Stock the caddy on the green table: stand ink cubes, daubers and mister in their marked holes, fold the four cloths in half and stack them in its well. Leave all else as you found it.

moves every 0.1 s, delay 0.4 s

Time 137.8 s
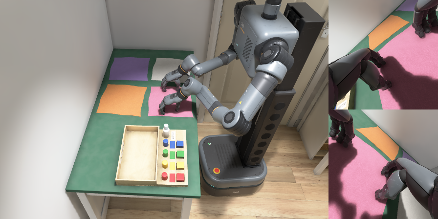C546 R518758540498600500400498505054t516512624i527582624m506583626r484582621e619720586 L515757497497600500600503495054t517488623i527418624m506417625r484418621e578692415

Rt501500499
R500503500500500500500
R500503500500500499500
R499503500500500499500 L500504499500500499500
R499503500500500499500t500499500 Lt501501501
hold
Rt500502500i500498500m500498500r500498500 Lt500498500i500502500m500502500r500502500
R500503500t500506500i500497500m500499500r501494500 Lt500494499i500504500r501506500
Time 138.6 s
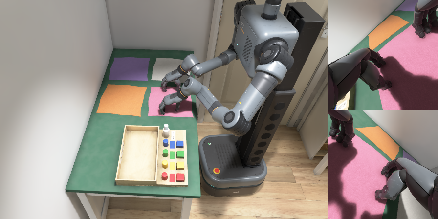C546 R518759540499600500400499505054t517512623i527582624m506582625r484582621e619720586 L514757497498600500600502495054t517489623i527419624m506418625r484418621e578692415

R500504500t501512500i500494500m500497500 Lt501487499i499507500m500504500
Rt501516499i499492500m500496500 Lt501480497i499510499m500506499r500505500
Rt501519498i499492499m500495499r500498500 Lt501480497i499510499m500508499r500504500
Rt502522496i499491498m500493499r500497500 Lt501486498m500507499r500505500
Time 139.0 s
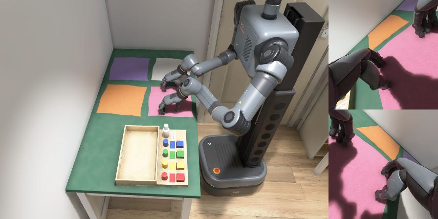C546 R517759540500600500400500505053t517511623i527581624m506581624r484581621e618720585 L514757497498600500600502495053t517488624i527419624m506418625r484419621e578692415

Rt501516497i500494499r500495500 L499504500t500496500m500507500r501507500
R498503501t501509499i500498500m500496500r500495500 L500505500t500503501r501506500
Rt500499501m500497501r500495500 Lt500505501r500505500
Rt500496502i500501501r500495500 Li500499501r500504500
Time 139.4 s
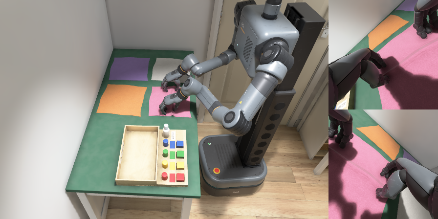C546 R518759540500600500400500505042t516518623i526575624m506579624r485576621e618720585 L515757497498600500600502495031t517473622i526429624m506422624r485424621e578692415

R501503500t500496501i500501501m500498501 Lt499505501
R501504500t500496501r500497500 Lt499505501i500498501
Rm500497500r500498500
Rm500498500r500498500 Lm500503500
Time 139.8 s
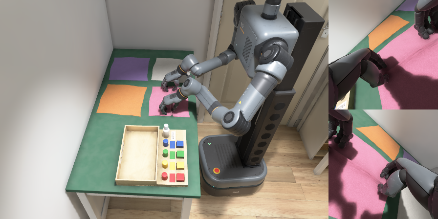C546 R517759540500600500400500505024t517530622i526569623m506573624r485570621e618720585 L514757497497600500600503495025t518470622i525432623m506425624r486432621e578692415

Rt499496501 L502505499t500504501
Rt499494501i500503500m500499500r500502500 Lt500505501i500496500m500502500r500498500
Rt499491501i500505500m500502500r499507500 L502504499t500508501i501494500m500500501r499493500
Rt499489502i501507501m500503501r499510500 Lt499509501i501493500m500498500r499490500
Rt499488502m500504501 Lt499509501i500495501
Rt499487502i501506501 Lt499509501
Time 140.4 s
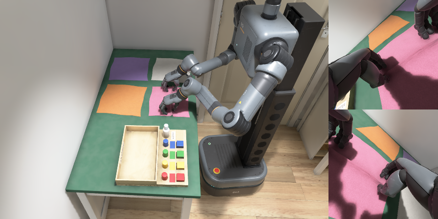C546 R517759540499600500400499505025t517529622i526569624m506573624r486566621e618720585 L514757497497600500600503495027t517473622i525432624m506426624r486434621e578692415

Rt500486501m500504501 Lt499510501
R501504501t500486500i500505500 L501505499t500509501i500498500
Rt500486500 Lt500509501
Rt499488500 Lt500509501i500497500
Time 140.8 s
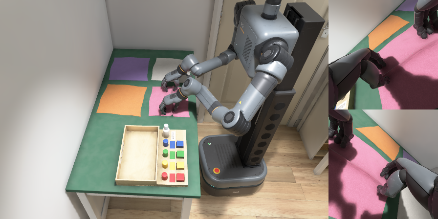C546 R517759540500600500400500505031t517526623i526573625m506574624r485575621e618720585 L514757497498600500600502495035t517476623i526426624m506425624r485425621e578692415

Rt499498501i500498500m500500501r500498500 Lt500505501i500500501m500502501r500502500
Rt500507500m500499500r500495500 L502504500t500499500i500502500m500501500r501506500
Rt501519498i499491499m500496499 Lt500493499i500505499
Rt502530493i499486497m500492498 L502505499t501489498i499507499m500503499
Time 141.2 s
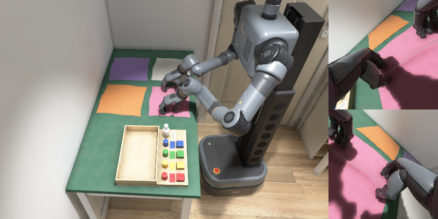C546 R517759540500600500400500505043t517516623i526577625m506575624r485576621e618720585 L514757497498600500600502495038t517479623i526426624m506424624r485424621e578692415

Rt503535490i499484496m500490497r500498500 Lt501488498r500502500
R498503500t502526492i499488497m500491498r500496500 Lt502483497i499508499m500506499
Rt500506499i500495500r501494500 Lt501489498m500506500r500503500
R501502500t499493505i500501502m500495501r501493500 Lt500496500m500505500r500504500
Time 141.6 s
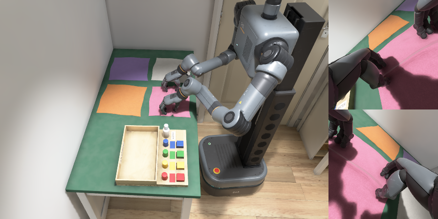C546 R518759540500600500400500505042t517516624i526574625m506575624r485572621e618720585 L514757497498600500600502495037t517479623i526426625m506425624r485429621e578692415

Rt499490505i500502502r501494500 Lt499503501i500503500m500504500r500504500
R501503500t499491504m500497501r500495500 L502505499t499505502i500500501r500504500
R501504500t499494503i500502501r500496500 Lt499505502i500498501
Rt499495502m500497501 Lt499505501m500504500r500502500
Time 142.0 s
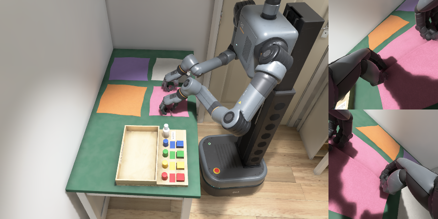C546 R517759540500600500400500505000t519546617i525560622m506566622r486566621e618720585 L514757497498600500600502495015t518462620i525434624m506428624r486432621e578692415

Ri500502501 Lm500504500
Rt499494501i500504501m500499501r500502500 Lt500505501i500497501r500499500
Rt499491501i501506501m500503500r499507500 Lt500506501i500496501m500503500r500496500
Rt499489501i501507500m500505500r499509500 Lt500507501i500495500m500502500r499494500
Rt500489502i501507501m500505501r499508500 L502505499t500508501i500495500
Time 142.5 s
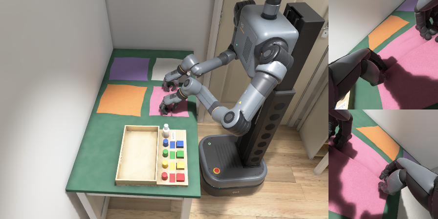C546 R517759540499600500400499505009t518537622i525561623m506565624r486560621e618720585 L514757497497600500600503495018t517466622i525436624m506428624r486437621e578692415

R501504500t500488502i501507501m500505501 Lt499508501i500495500m500503500r500497500
Rt500487502i501506501m500505501 L502504499t499508501i500498501
Rt499487502i501506501m500505501 Lt499508501m500504500
R501503500t499493502i500501501m500501501r500498500 L502505499t500502501i500502500m500501500r500502500
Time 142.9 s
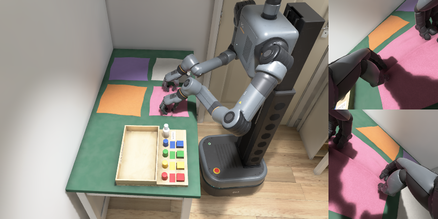C546 R517759540499600500400499505015t517533622i525564624m506566624r486565621e618720585 L514757497497600500600503495023t517470623i525434624m506428625r486433621e578692415

Rt500501500i500499500r501494500 Lt500496499m500502499r500504500
Rt500508499i500495499m500497500 Lt501487498i500506499m500504499
Rt501513497i499493498m500496499 Lt502481495i499509497m500506498r500503500
R500504500t501513496i499493498 L501504499t502478493i499513496m500507498
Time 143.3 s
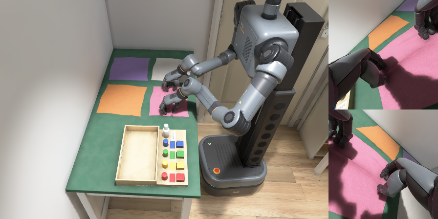C546 R517759540500600500400500505024t517529623i526569624m506569624r485570621e618720585 L514757497497600500600503495030t517476623i526430625m506428625r485431621e578692415

Rt501514495i499492498m500493498r500499500 Lt502480492i499516495m500507498r500502500
Rt501512495i499493498m500493498r500499500 L502503499t502485494i499513497m500507499r500502500
R502504500t501513495i499492498m500492498r500498500 L502504499r500503500
Rt501509497r500498500 Lt501491497i499510497m500505499r500503500
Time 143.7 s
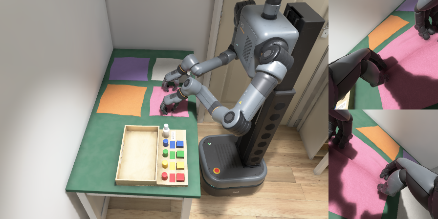C546 R517759540500600500400500505017t517534622i525565624m506569624r486564621e618720585 L514757497498600500600502495017t517466622i525432624m506432624r486434621e578692415

Rt501506499i500495499r500498500 Lt501495499i499508498m500505499r500504500
Ri500494498m500494499r500497500 Lt500498500i499506498m500504499r500504500
R501504500 Lt500499501i500506499m500503500
Rt501507497i499492498m500493499r500497500 Lt501498500m500504500r500503500
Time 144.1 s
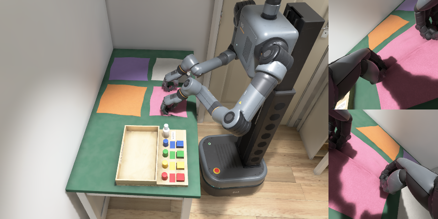C546 R517759540500600500400500505000t518546618i525559622m506565623r486563621e618720585 L514757497498600500600502495000t518452617i525441623m506437623r486436621e578692415

Rt501508496i499492498m500493499 L502505499t501497499i499507499
Rt502512495i499490497m500494499r500498500 L502505499t501493497i499509497m500505499r500502500
Rt503515492i499487495m500495498r500498500 Lt501490495i499510496m500505498r500502500
Rt503515492i499486494m500495498r500498500 L502505499t502487494i499513495m500505498r500502500
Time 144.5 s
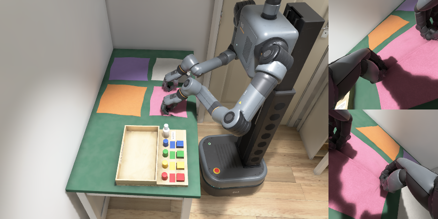C546 R517759540500600500400500505000t519549618i525558622m506563623r486560621e618720585 L514757497498600500600502495000t518452619i525442623m506439623r486441621e578692415

Rt503516491i499485494m500495498r500498500 Lt503484492i499516494m500505498
Lt504483491i499516493m500505498
Ri499485494m500495498r500499500 Lt504483491i499517493m500506498r500501500
R500500500500500500500t500490506i500505502m500500503r500495500 L500500500500500500500t500510506i500497501m500501502r500505500
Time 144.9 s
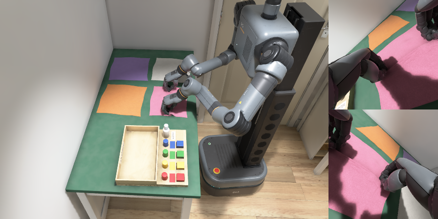C546 R517759540499600500400499505000t517551618i525558623m506557622r486557621e618720585 L514757497497600501600503495000t517451618i524443623m506443623r487444621e578692415

Rr500495500 Lt500509506
Rt500493505m500498502r501494500 Lt500507504m500503501r500505500
Rt500499502m500496500r500495500 Lt500500501m500505500r500504500
Rt500501501m500495500 Lt500498501m500505500
